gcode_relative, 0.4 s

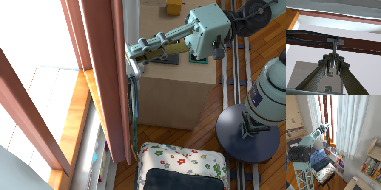R 900 389 1819, 96 28 0, 1 -1 100, 15. Base. Camera 946 875 2442, -7 -50 -86, -99 11 2

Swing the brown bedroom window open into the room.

G91 G1 X-16.9 Y-7.9 Z-0.7 A-0.4 B0.1 C2.7 S0.0
